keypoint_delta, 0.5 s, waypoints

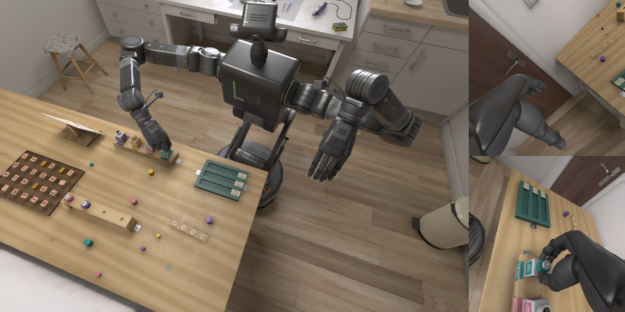R -274 803 571, -1 100 1, 71 1 -71, 19, tips 14 28 124, 24 62 125, 6 62 125, -10 40 61, -21 40 55. L 260 566 364, 0 100 0, 50 0 87, 96, tips 15 12 123, 21 -106 124, 4 -106 125, -13 -107 122, -28 -104 102. Base. Camera 901, 2 84 55, 100 -2 0

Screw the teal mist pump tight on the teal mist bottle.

R500501501529500494470499502t503517495i498490497m500492496r500501496l500500497 L500500500 B500500500
